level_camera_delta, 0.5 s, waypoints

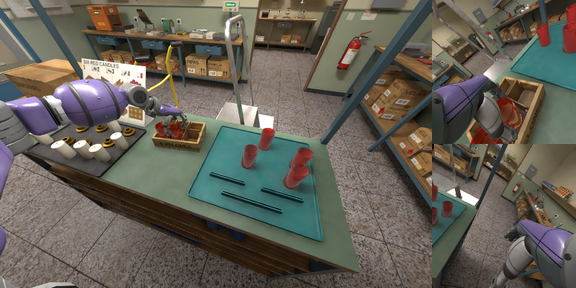R 503 202 -2, 0 100 0, 55 0 83, 96, tips 15 -12 123, 21 106 124, 4 106 125, -13 107 122. L -177 417 497, 1 100 -2, -68 0 -74, 68, tips 16 -5 125, 24 -88 125, 7 -88 125, -10 -40 62. Base. Camera 508, 0 72 70, 100 0 0

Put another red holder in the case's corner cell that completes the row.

R500500500 L502478499500500500499t500500500i500499500m500500500r500500503 B500500500
